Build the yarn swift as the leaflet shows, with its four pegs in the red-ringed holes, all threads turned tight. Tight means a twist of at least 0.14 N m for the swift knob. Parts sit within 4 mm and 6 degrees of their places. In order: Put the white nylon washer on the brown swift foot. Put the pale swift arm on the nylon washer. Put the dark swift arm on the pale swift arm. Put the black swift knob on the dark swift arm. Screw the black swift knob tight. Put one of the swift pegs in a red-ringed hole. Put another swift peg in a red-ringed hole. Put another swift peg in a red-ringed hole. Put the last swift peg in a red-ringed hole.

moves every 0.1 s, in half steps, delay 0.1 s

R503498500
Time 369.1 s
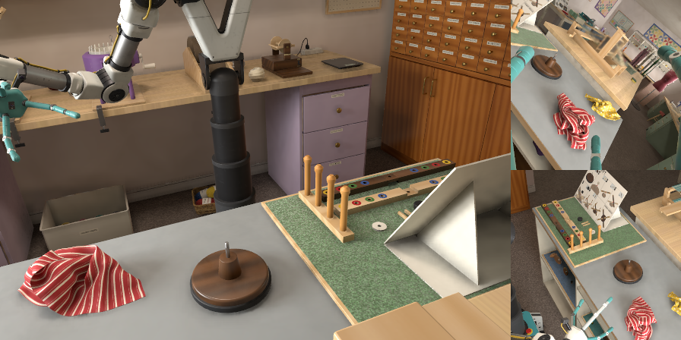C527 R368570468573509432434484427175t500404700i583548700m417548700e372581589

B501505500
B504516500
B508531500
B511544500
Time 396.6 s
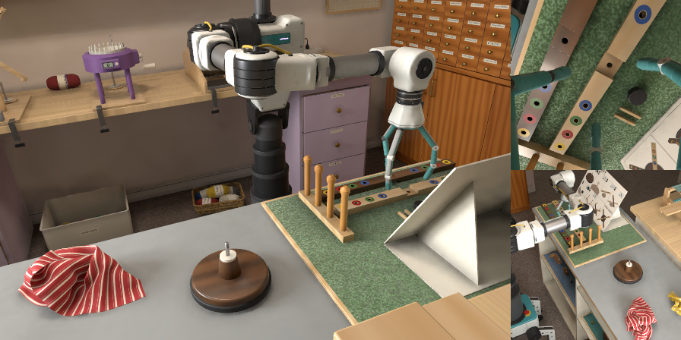C527 R589627485500600500535500406107t500457699i559534699m441534699e497551473

Rt500508500i504502500m496502500
Rt500508500i504503500m496503500
hold
Ri503502500m497502500
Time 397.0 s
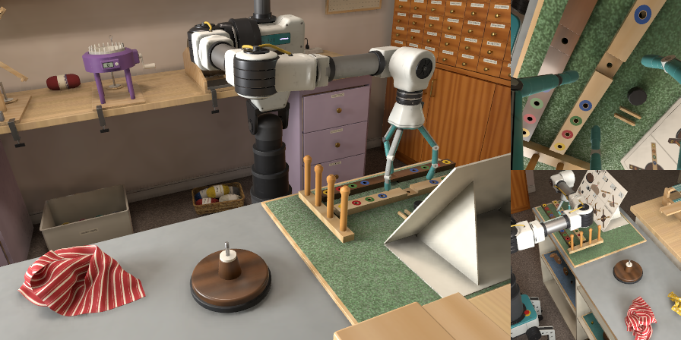C527 R589627485500600500535500406109t500470699i566538699m434538699e497551473

Ri503502500m497502500
Ri503502500m497502500
Ri503502500m497502500
Ri503502500m497501500
Rm497501500
R500502503
R500522503
R499544504
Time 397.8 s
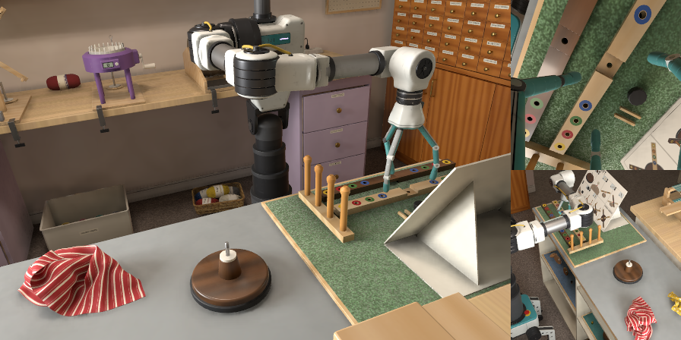C527 R589627485500600500535500406117t500471699i571542699m429541699e497551473

R499556502
R500556503500498500500
R500544503
R500534503e502514501
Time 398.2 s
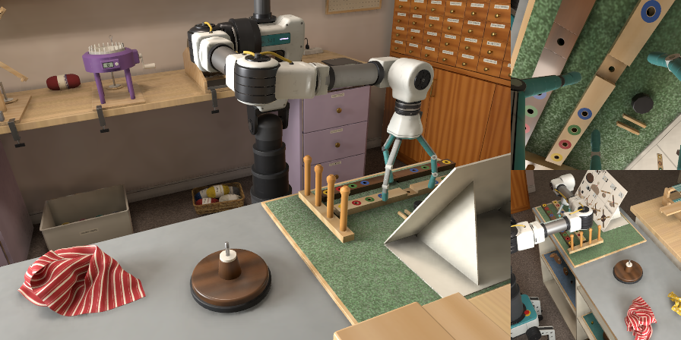C527 R588636485500600500535500406117t500471699i571542699m428541699e497556473

hold
R502508501
hold
R500500503
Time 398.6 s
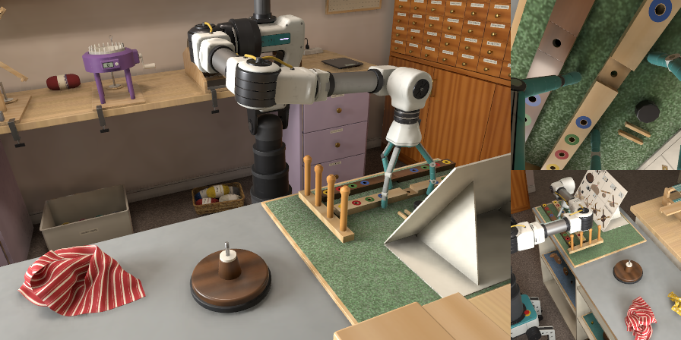C527 R588639485500600500536500407117t500471699i571542699m428541699e498557473

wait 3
Rt500506501i494496501m507496501
Rt500504502i492495502m508495502
Rt500504501i492495501m508496501
Rt500507500i494497500m506497500
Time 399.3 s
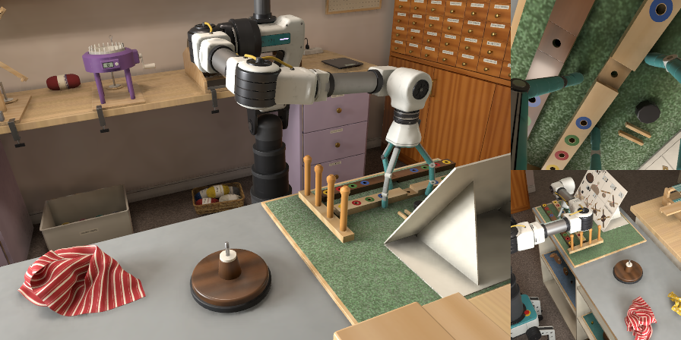C527 R588639485500600500536500407104t500475701i565538701m435537701e498557473

Rt500508500i496498500
Rt500507500i496498500m504498500
Rt500508499i496497499m504498499
Rt500509498i497498499m504498499
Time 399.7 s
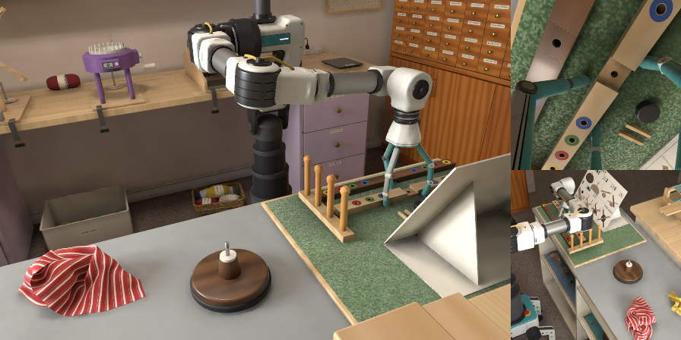C527 R588639485500600500536500407090t500483701i560535700m440535700e498557473

Rt500509498i497498499m503498499
Rt500508499i496497499
Rt500508499i496496500m501498501
Rt500508499i496494500m502496501
Rt500510497i496493501m503494501
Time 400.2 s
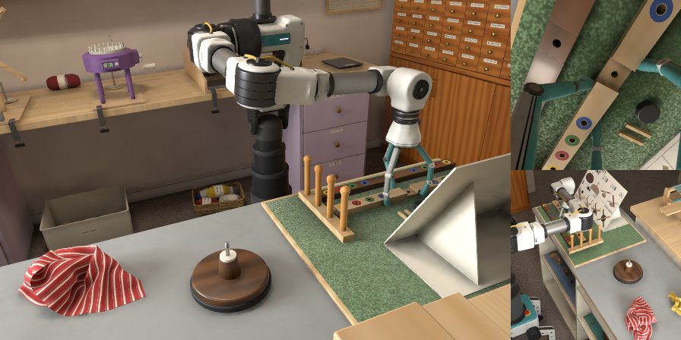C527 R588639485500600500536500407081t500491700i556534699m443534700e498557473

Rt500512495i497492501m503493500
Rt500512496i497490502m504491500
Rt500512496i497489502m503490500
hold
R502500501
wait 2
R502492501
R502482501
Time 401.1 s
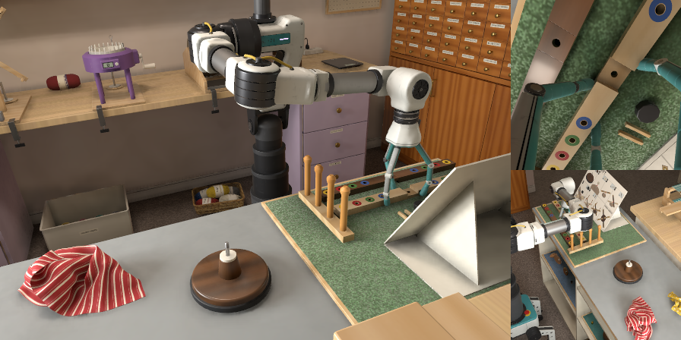C527 R588639485500600500536500407080t500491701i556533701m443533700e497557473

R502456501
R500428503
R500392503
R500366503
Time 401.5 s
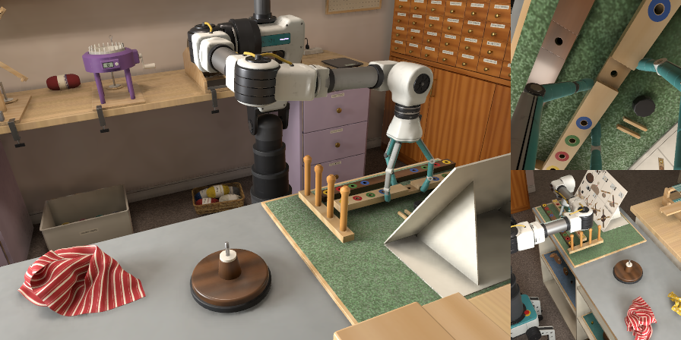C527 R588632485500600500536500407080t500491701i556533701m443533700e497552473

R499348502e497420500
R490346497e492416501
R461364481e461428491
R427390460e430444481
